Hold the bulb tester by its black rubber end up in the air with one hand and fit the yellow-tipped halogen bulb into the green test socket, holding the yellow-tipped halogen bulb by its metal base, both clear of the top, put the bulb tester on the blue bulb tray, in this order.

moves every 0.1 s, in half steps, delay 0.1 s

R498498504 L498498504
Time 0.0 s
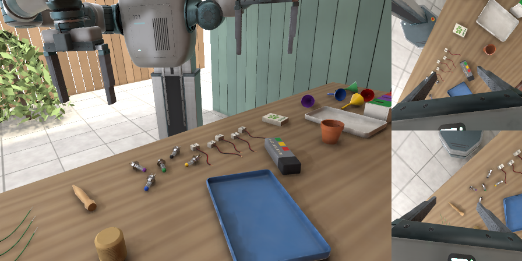C525 R431553415500600500597500475128e371495475 L549535450500600500597500475128e606461513

L500498503
L503498503
L505498503500498500500
R498498501 L510500502501496502500
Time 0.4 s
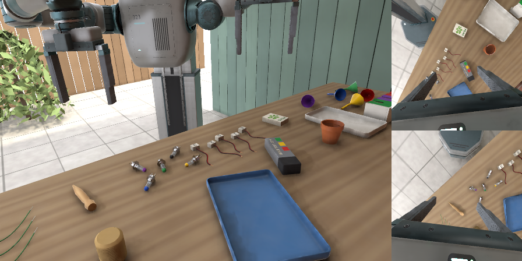C525 R431553415500600500597500475128e371495475 L549535450500600500597500475128e607462513

L515500503500494503500
R500498503 L520502502501492504500e510514510
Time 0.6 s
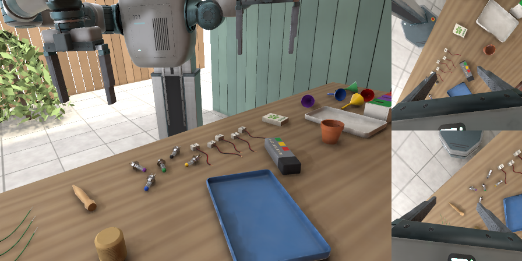C525 R431553415500600500597500475128e371495475 L550535450499600501597501476128e607463513

L525502503501490504500
L528504503502488506500
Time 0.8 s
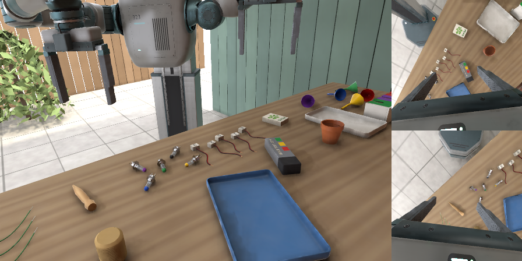C525 R431553415500600500597500475128e371495475 L552536450498600501598502478128e609464515

L531506503502486506500
L535510505503486507500e518530513
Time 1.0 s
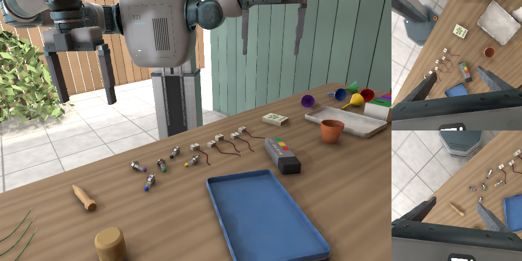C525 R431553415500600500597500475128e371495475 L555536450495600501598505483128e610467516

L538514505506486508500e518528516
L538516505506484508500e520536515
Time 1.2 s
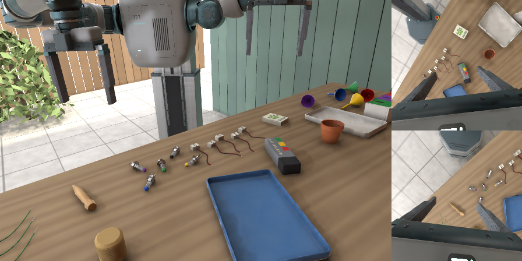C525 R431553415500600500597500475128e371495475 L557537450494600502599506486128e612470518

L538520505506484511500e521546514
L538524505506484511500e523554512
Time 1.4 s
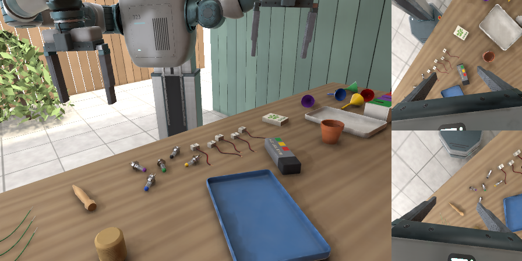C525 R431553415500600500597500475128e371495475 L561539450490599504599510491128e614473520

L536528507509484511500e522554511
L533534506510486512500e519560505
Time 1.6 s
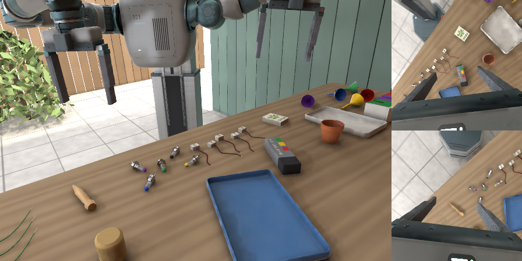C525 R431553415500600500597500475128e371495475 L564541450487599505599513495128e616478521

L529538507511486514500e518564503
L525542506511488514500e516568497
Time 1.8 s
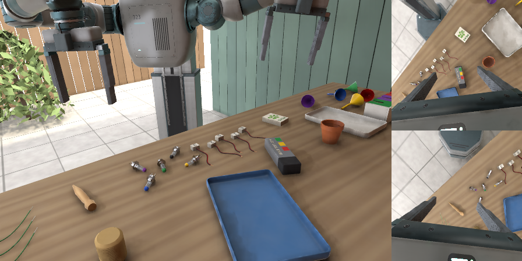C525 R431553415500600500597500475128e371495475 L567544450483598507598517500128e618483522

L518544503514488514500e513574487
L511546501514490514500e509578480
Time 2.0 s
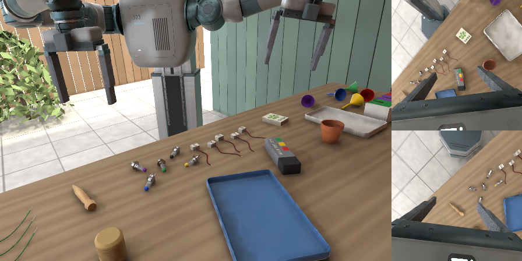C525 R431553415500600500597500475128e371495475 L569547451478597509598522504128e619488522

L504548499514492514500e507580477
L497550497514494514500e502582468
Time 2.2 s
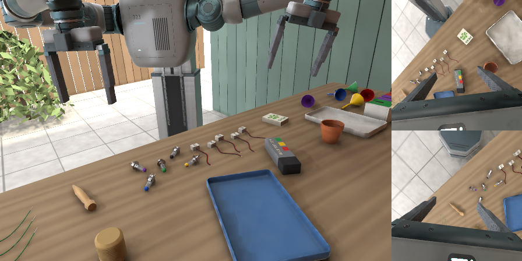C525 R431553415500600500597500475128e371495475 L570551450473596513596526508128e619494521

L491550495516496513500e498582463
L484548493516498513500e494578454
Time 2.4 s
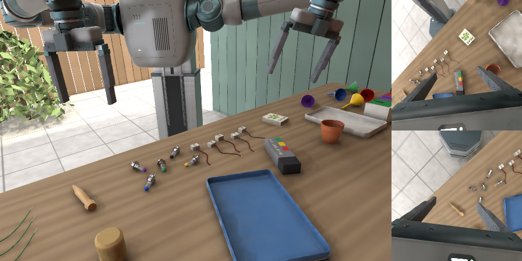C525 R431553415500600500597500475128e371495475 L570556450469594516595530511128e620499519

L478546489517500512500e487574449
L473542486516504510500e485570443
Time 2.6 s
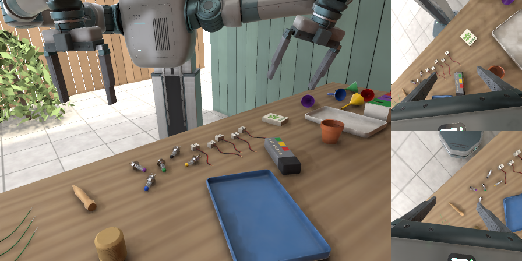C525 R431553415500600500597500475128e371495475 L569560449465592520594533512128e619505515

Re507498499 L469540484516506507500e478562438
L465536482515506506500e474556436
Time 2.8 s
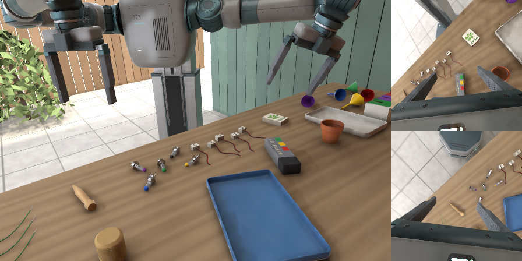C525 R431553415500600500597500475128e371495475 L566563448463589525593535513128e618510511

L461530477517508505500e469544427
L457524473515510503500e464536424
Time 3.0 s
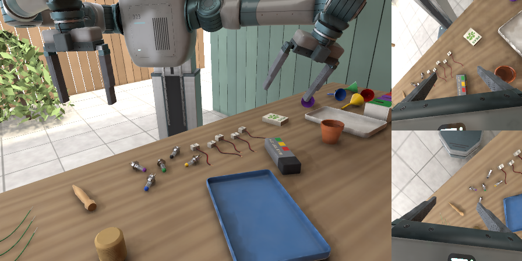C525 R431553415500600500597500475128e371495475 L564567446461587529592536513128e616514506

L459518471513510500500e463524425
L462512472513510497500e458520423
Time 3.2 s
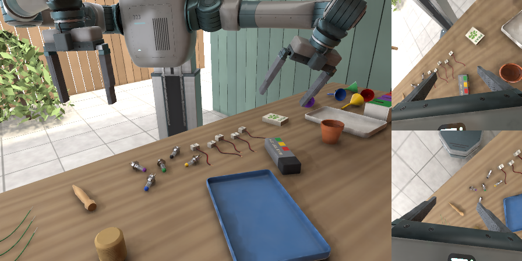C525 R431553415500600500597500475128e371495475 L561569444461585535592537512128e613516500

L466508471512510496500e457512424
L471504470512510493500e454504424
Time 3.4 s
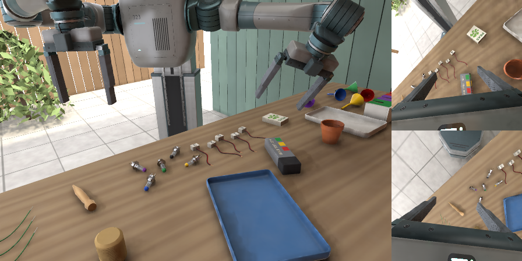C525 R431553415500600500597500475128e371495476 L558570441463584539593536511128e610517494

L475500466510510490500e454490427
L480496465507508487500e453486430
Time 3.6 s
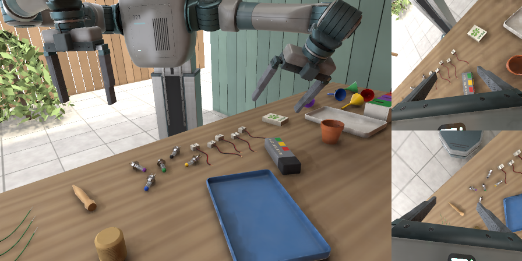C525 R431553415500600500597500475128e371495476 L555570438466583543594534510128e606517489

L484492464506506485500e453480432
L488488463506506482500e453476438
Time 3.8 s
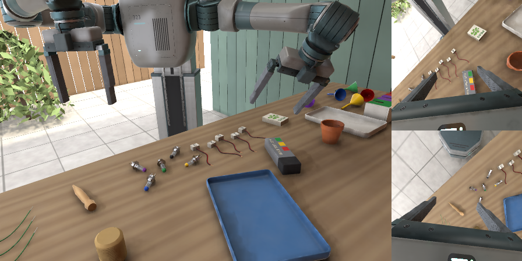C525 R431553415500600500597500475128e371495476 L554570435470584546595530508128e603515483

L494484464506504482500e454474442
L500480464503504482500e455470444
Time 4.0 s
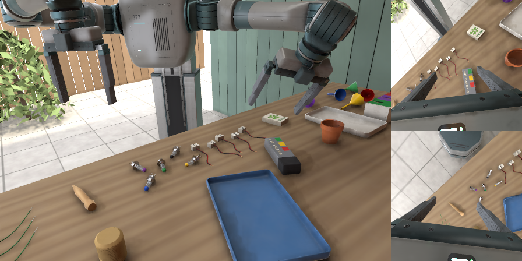C525 R431553415500600500597500475128e371495476 L553569431476584549597524507128e599513479

L502476465502502480500e458468451
Re506504498 L505474468502502480500e458464454
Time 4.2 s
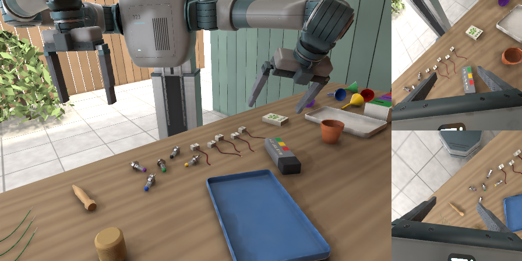C525 R431553415500600500597500475128e371495475 L553568429479584549598521507128e596511475

L505472471501500482500e461466462
L507470474501500482500e461466462
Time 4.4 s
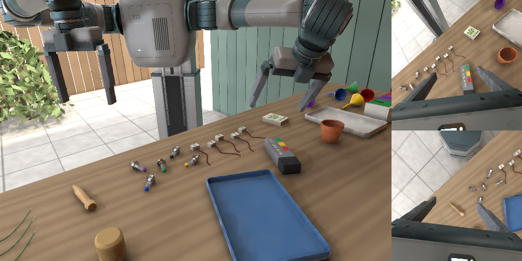C525 R431553415500600500597500475128e371495475 L554566426484585550599515506128e593508472

L507470477500500484500e466464471
L508470478499500486500e469464474
